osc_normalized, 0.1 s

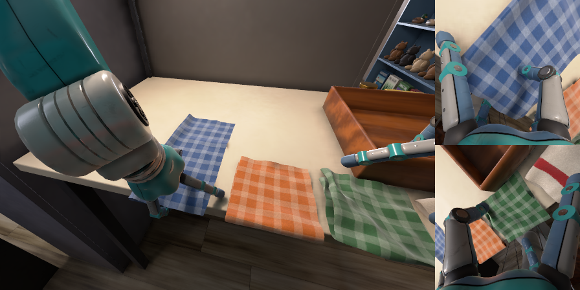R 356 -202 109, 34 0 -94, -94 0 -34, 79, tips 0 -47 123, 96 0 108, 0 46 123, -96 0 109. L 337 153 3, 40 1 -92, 92 2 40, 57, tips 0 32 123, 93 0 112, 0 -39 123, -92 0 112. Base. Head 14 40. Camera 158 21 280, 74 19 -65, 25 -97 0

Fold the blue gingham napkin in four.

[0.000, 0.000, 0.000, 0.000, 0.000, 0.000, -0.27, 0.000, 0.000, 0.000, 0.000, 0.000, 0.000, 0.000, 0.000, 0.000, 0.000, 0.000, 0.000, -0.006, 0.001, 0.004, 0.000, 0.000, 0.000, 0.18, 0.000, -0.021, -0.002, 0.000, 0.000, 0.000, 0.000, 0.000, 0.000, 0.000, 0.000, 0.000, 0.000, 0.000, 0.000, 0.000, 0.000]
